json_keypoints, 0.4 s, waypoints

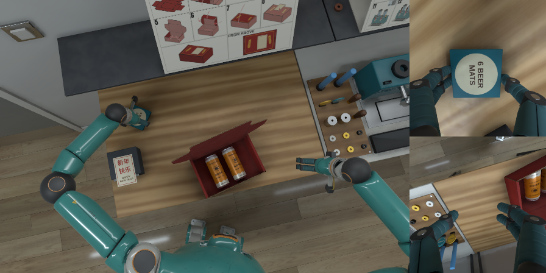R 495 -236 192, 13 18 -97, -25 96 14, 70, tips 0 -44 146, 12 43 147, -12 43 147. L 537 460 18, 19 -2 -98, -21 -98 -2, 85, tips 0 49 146, 12 -54 147, -12 -53 146. Base. Camera 321 107 1193, 17 5 -98, 24 -97 0
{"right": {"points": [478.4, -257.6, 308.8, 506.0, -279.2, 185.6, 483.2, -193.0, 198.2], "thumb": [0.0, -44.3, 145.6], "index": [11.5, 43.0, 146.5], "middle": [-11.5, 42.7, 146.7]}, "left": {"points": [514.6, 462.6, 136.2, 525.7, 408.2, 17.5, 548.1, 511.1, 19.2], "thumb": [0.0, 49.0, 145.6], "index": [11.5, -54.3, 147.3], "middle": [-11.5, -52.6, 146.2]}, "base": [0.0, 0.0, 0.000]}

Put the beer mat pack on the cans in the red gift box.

{"right": {"points": [478.2, -257.6, 309.0, 505.9, -279.4, 185.7, 483.0, -192.9, 198.4], "thumb": [0.0, -44.1, 145.6], "index": [11.5, 43.5, 146.7], "middle": [-11.5, 43.1, 146.7]}, "left": {"points": [470.7, 448.9, 183.4, 485.8, 401.8, 65.1, 501.5, 490.7, 66.2], "thumb": [0.0, 40.3, 145.5], "index": [11.5, -47.3, 147.6], "middle": [-11.5, -42.4, 146.6]}, "base": [0.0, -0.1, 0.000]}
